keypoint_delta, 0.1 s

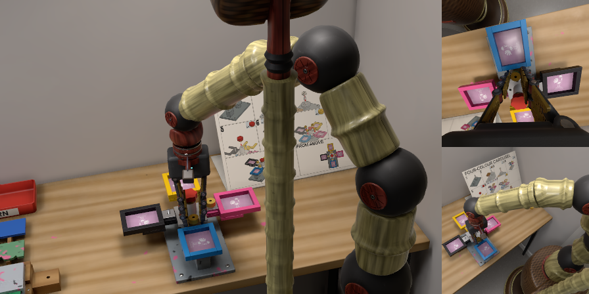R -112 953 1191, 0 100 0, -100 0 -8, 26. Camera 1059, -3 54 84, 100 5 0

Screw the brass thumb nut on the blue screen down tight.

R500500501501499528498500471
